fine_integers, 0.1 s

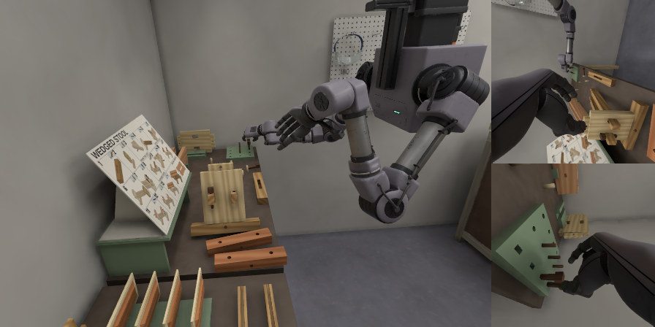R 549 -631 905, 7 -77 -63, 98 -8 20, 23, tips 15 20 125, 23 73 126, 5 44 74, -11 40 66, -27 38 59. L 479 152 1149, 67 -22 -71, 34 94 3, 50, tips 15 -14 124, 23 -79 125, 5 -79 125, -14 -79 121, -35 -80 109. Base. Camera 613 891 1416, -2 -91 -40, -100 4 -5
54883,-63063,90502,17903,14963,-6375,2305,1502,2007,12479,2278,7274,12595,500,4351,7392,-1128,3981,6583,-2709,3778,5905,47867,15233,114880,4212,23231,-1299,5018,1475,-1405,12448,2339,-7897,12541,500,-7948,12536,-1367,-7927,12144,-3495,-7986,10936,0,0,0

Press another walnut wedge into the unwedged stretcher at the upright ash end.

55051,-64595,89386,17874,15017,-6239,2325,1506,1983,12482,2241,7280,12592,500,4352,7401,-1134,3990,6543,-2712,3777,5912,47872,15216,114883,4211,23232,-1302,4978,1486,-1408,12449,2331,-7914,12542,500,-7884,12530,-1360,-7944,12146,-3478,-8005,10934,4,15,0
